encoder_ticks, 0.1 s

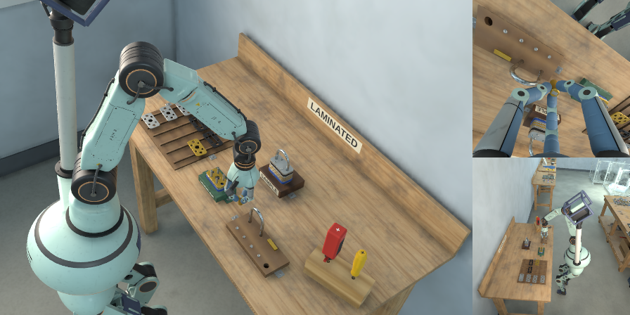R joints 12 10 119 2 42 -117, 382 -83 129, 1 -1 -100, -24 97 -1, 11, tips 0 -8 148, 13 10 148, -13 9 147. Torso joints 268. Base. Camera -16 -995 1317, 26 65 -71, 94 -33 5
2183,2165,3403,2072,2526,714,11,0,-8,148,13,10,148,-13,9,147,268,0,0,2048

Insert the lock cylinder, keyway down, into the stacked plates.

2096,2137,3430,2060,2527,810,0,0,-3,146,7,7,145,-7,6,144,268,0,0,2048
